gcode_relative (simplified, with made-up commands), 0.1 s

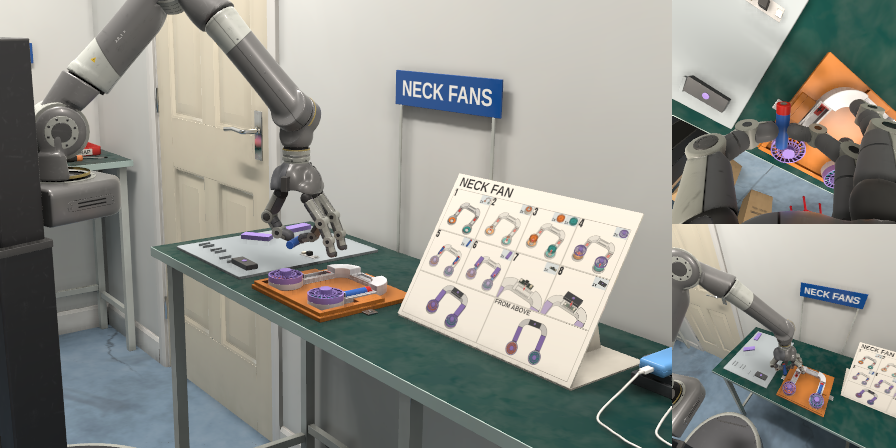R 372 -405 887, 0 0 -100, 31 -95 0, 10, tips 0 -19 158, 30 94 176, 0 14 160, -30 95 176. Camera -985 -1645 1378, 75 62 -24, 64 -77 1

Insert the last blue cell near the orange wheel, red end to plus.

G91 G1 X-1.2 Y-12.7 Z-0.5 A0.3 B0.2 C-7.1 S0.0
